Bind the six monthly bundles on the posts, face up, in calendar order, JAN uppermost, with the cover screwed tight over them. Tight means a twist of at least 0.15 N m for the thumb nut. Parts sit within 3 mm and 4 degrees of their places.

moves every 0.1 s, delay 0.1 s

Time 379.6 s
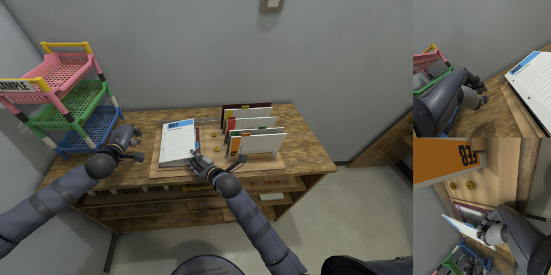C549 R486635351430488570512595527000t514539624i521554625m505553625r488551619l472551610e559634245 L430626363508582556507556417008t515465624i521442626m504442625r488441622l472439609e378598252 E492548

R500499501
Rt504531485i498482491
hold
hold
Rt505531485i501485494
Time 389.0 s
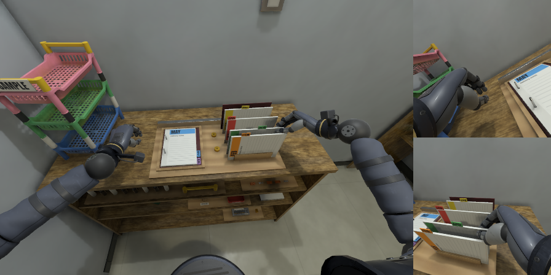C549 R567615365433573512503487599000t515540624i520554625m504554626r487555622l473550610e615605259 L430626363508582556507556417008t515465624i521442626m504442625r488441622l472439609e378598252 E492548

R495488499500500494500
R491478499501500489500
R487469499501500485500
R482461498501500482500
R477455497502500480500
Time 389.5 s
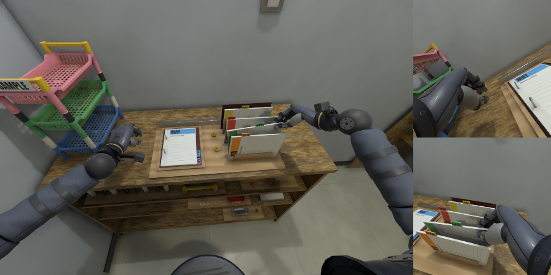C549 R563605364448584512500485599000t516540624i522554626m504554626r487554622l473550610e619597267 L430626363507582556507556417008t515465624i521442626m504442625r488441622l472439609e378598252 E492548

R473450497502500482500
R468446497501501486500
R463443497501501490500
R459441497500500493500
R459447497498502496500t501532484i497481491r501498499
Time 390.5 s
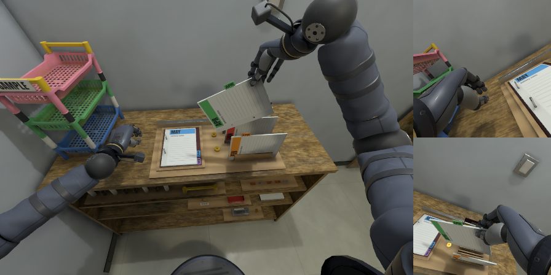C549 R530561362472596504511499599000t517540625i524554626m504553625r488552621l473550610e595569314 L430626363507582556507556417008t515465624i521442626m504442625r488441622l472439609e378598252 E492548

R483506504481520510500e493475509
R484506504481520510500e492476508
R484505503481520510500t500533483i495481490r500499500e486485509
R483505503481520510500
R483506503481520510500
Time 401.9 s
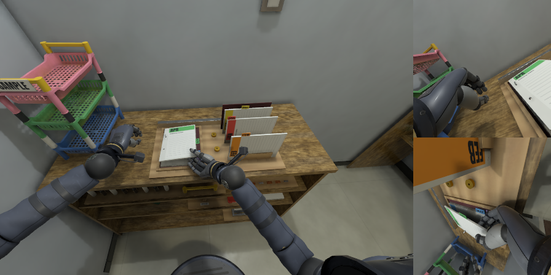C549 R486635351423495564510597520017t515531624i521565625m504561624r488562622l473565609e565633254 L430626363508582556507556417008t515465624i521442626m504442625r488441622l472439609e378598252 E492548

R501502500497500496500
R501502499494500493500i500498500m500504501
R502502498491500490500m500504501e494498516
R502502498488500486500
R502502499487500484500i501498500m500503501
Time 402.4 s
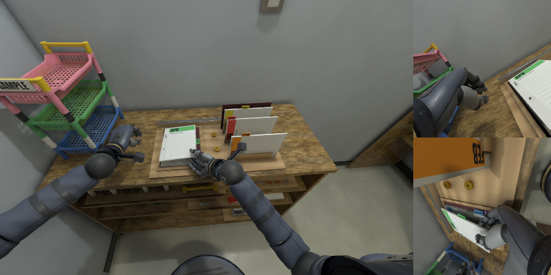C549 R486636350423511563522597510017t515531624i521563625m504563625r488562622l473565609e562632261 L430626363508582556507556417008t515465624i521442626m504442625r488441622l472439609e378598252 E492548

R502501499487500484500m500502501
R503500498487500485500
R506499495489500487500m500498500
R510498492492500490500e499495514
R515493490497498493500i499499500
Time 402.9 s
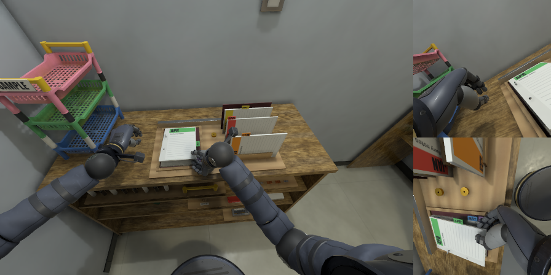C549 R490637348432546556549587488017t515531624i522561626m504564626r488562622l473565609e557630272 L430626363508582556507556417008t515465624i521442626m504442625r488441622l472439609e378598252 E492548

R519487490501495496500t500503501i499497500r500497500l500496500
R520480492506491497500t501503499i499497499m500498499
R521473497511487497500t502514496i500492497m500495498l500497500
R520465503515482496500t501503499i500498499m500499499e536490510
R519460506517479496500t501511497i500494499m500497499e539486514
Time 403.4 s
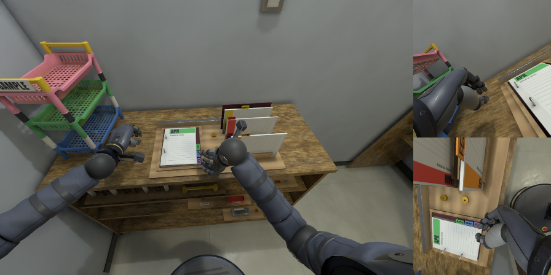C549 R499627345426545550555584505004t516539622i521555624m504561624r488560622l472561609e570627274 L430626363508582556507556417008t515465624i521442626m504442625r488441622l472439609e378598252 E492548

R519458508518477496500t502517493i499491497m500496499
R520458509518477496500t503523490i499488495m501494498
R522461512518478495500t499493503i500504501m500502501
R526465515518478493500t500488504i501505501m500502502
R533472522518479491500t500487504i501504501
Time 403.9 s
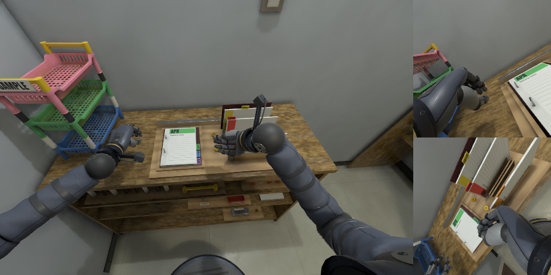C549 R509606349413539530549569553000t515544622i520556625m504558624r488560622l472561609e590617281 L430626363508582556507556417008t515465624i521442626m504442625r488441622l472439609e378598252 E492548

R541480529518481490500t500493502e544470500
R548488535518482488500
R554493539519482486500
R556495542519483485500
R556495542519483484500
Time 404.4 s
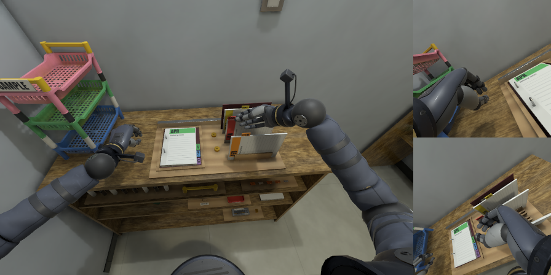C549 R534598366415551514535535587010t515534625i521559625m504559625r488559622l472561609e610601280 L430626363508582556507556417008t515465624i521442626m504442625r488441622l472439609e378598252 E492548

R556496542519483484500
R556497541519484484500
R553501537517485486500
R548505532515487488500
R539510524511490490500
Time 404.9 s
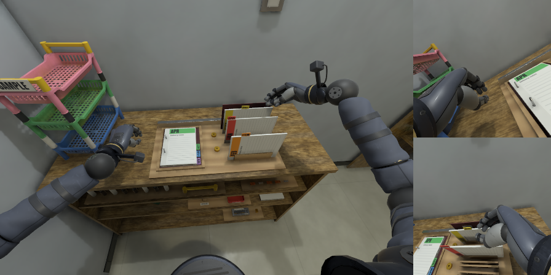C549 R564597387428568510512498599010t515534625i521559625m504559625r488559622l472561609e613592285 L430626363507582556507556417008t515465624i521442626m504442625r488441622l472439609e378598252 E492548

R530513516508494493500
R519514508504497496500
R511511503
R505506500
R501502500
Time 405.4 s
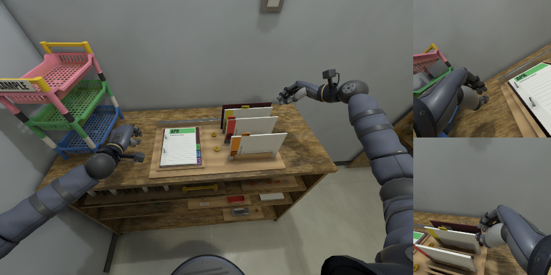C549 R576603394433573511503487599010t515534625i521559625m504559625r488559622l472561609e611592287 L430626363507582556507556417008t515465624i521442626m504442625r488441622l472439609e378598252 E492548

hold
hold
hold
R497504500
R493508501501500500500
R487513501
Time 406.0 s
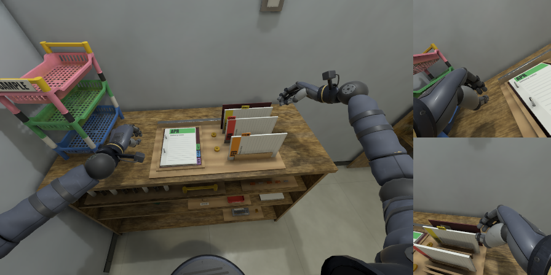C549 R575604394433573511503487599010t515534625i521559625m504559625r488559622l472561609e611593287 L430626363508582556507556417008t515465624i521442626m504442625r488441622l472439609e378598252 E492548

R484516502
R484517502
R485515502
R489512502
R491510502
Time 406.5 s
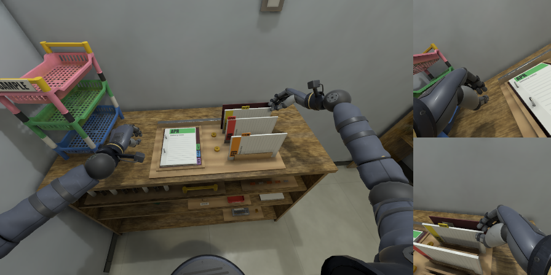C549 R567612395433573512503487599010t515534625i521559625m504559625r488559622l472561609e607598288 L430626363508582556507556417008t515465624i521442626m504442625r488441622l472439609e378598252 E492548

R493507501
R495506501m500502501
Rm500503501
R499504501499500500500m500504501
Rm499505502
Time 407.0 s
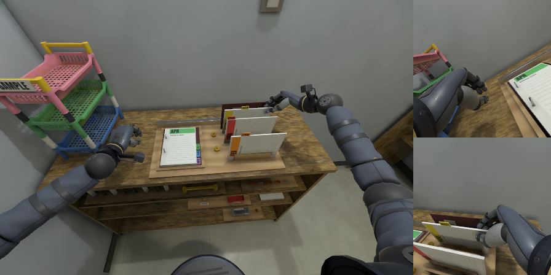C549 R565614396433573513503486599009t515534625i521559625m504556624r488559622l472561609e606599288 L430626363507582557507556418008t515465624i521442626m504442625r488441622l472439609e378598252 E492548

Rm499505502
Rm499505502
Rt500506500i500495500m500497501r500495500l500494500
Rm500496500
Rt500506500i500495500m500495500r500494500l500494500
Rt500501500i500495500m500500499r500495500l500496500
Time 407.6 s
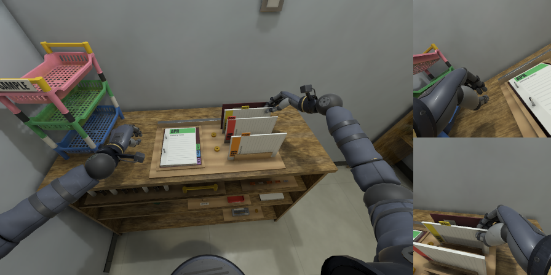C549 R565615395433573513504486599003t515537625i521555625m504554626r488556622l472556610e606599288 L430626363508582556507556417008t515465624i521442626m504442625r488441622l472439609e378598252 E492548

Rt501509497i499496499m500498499r500497499l500495500
Rt502522491i499491496m500495497r500496498
Rt504533484i499486493m500492496r501495498
Rt504534483i499484492m501491495r501494498
Rm501490495r501494497
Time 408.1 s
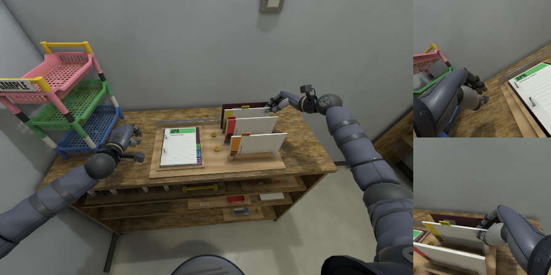C549 R565615395433573512503486599000t515539624i522553625m504554625r487554622l472551610e606599288 L430626363508582557507556418008t515465624i521442626m504442625r488441622l472439609e378598252 E492548

hold
Rr501494497
hold
hold
R497495500500500497500
R494489500500500494500
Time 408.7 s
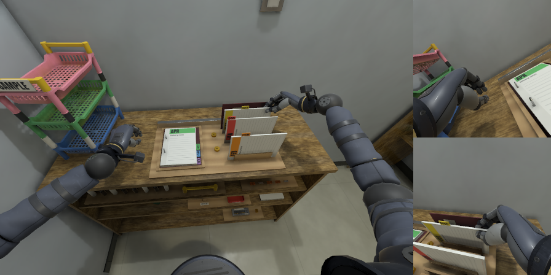C549 R564614395435575512503486599000t516539625i525553625m504553625r488554622l472551610e606598288 L430626363507582556507556417008t515465624i521442626m504442625r488441622l472439609e378598252 E492548

R490478500501500490500
R487469499501500485500t502526488i494487494m500493497r500495498
R482460498502500481500t503527488
R478454498502500480500t503530486i496485493m500491496r501495498
R473449497501500482500t505533483i499483492m501490495r501494497
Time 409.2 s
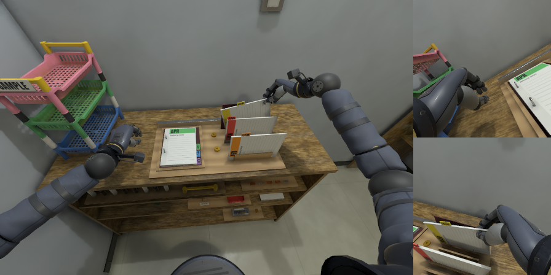C549 R557598395458590514498484599000t515539624i520554625m503554625r487554622l472551610e607589295 L430626363507582556507556417008t515465624i521442626m504442625r488441622l472439609e378598252 E492548

R468447497501500486500
R462444497501500490500
R459443496500501493500i494483491r501496498
R460447494498502496500
R463456492495504498500
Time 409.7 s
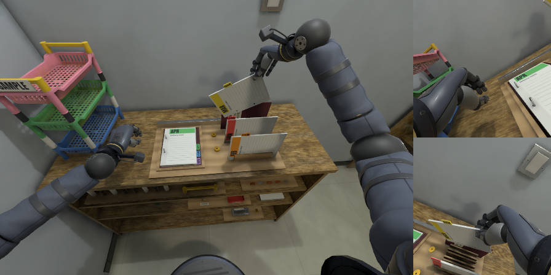C549 R539570393475596514497484599000t517539625i526552625m504553625r488553621l472551610e594575312 L430626363507582556507556417008t515465624i521442626m504442625r488441622l472439609e378598252 E492548

R469470489491509502500
R475483486488513505500
R480495484485516507500i494482491
R483502482482518508500e481491509
R484505481481519509500e490487506
